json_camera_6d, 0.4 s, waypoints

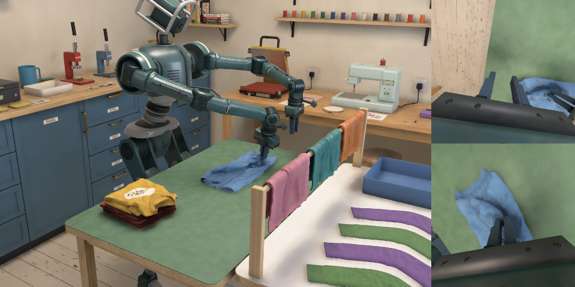R 212 53 1965, -9 81 58, 69 47 -55, 7. L 364 -61 2065, 0 95 33, -53 28 -80, 33. Base. Camera 1534, 0 -94 -33
{"right": {"position": [0.212, 0.053, 1.965], "rotation": [0.720, -0.352, 0.598, 0.688, 0.472, -0.551], "gripper": 0.007}, "left": {"position": [0.364, -0.061, 2.065], "rotation": [0.845, 0.172, -0.506, -0.534, 0.278, -0.798], "gripper": 0.033}, "base": [0.000, 0.000, 0.000]}

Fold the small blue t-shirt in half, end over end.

{"right": {"position": [0.212, 0.053, 1.964], "rotation": [0.721, -0.351, 0.597, 0.687, 0.473, -0.552], "gripper": 0.034}, "left": {"position": [0.364, -0.061, 2.065], "rotation": [0.845, 0.172, -0.506, -0.534, 0.278, -0.798], "gripper": 0.033}, "base": [0.000, 0.000, 0.000]}
